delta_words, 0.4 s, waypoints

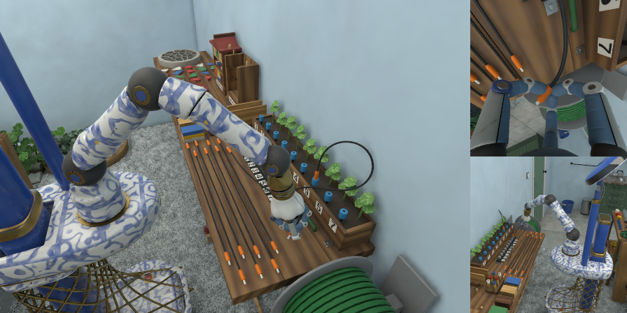R 146 653 499, 27 96 -8, 81 -26 -52, 6, tips 0 -12 131, 8 8 131, -4 9 131. Base. Camera 750, -2 61 79, 100 3 0

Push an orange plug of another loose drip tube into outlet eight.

R left 2 up 17 away 22 tipaway 7 cw 20 tipright 17 close 1t500518488i480485480m516484481 B500500500
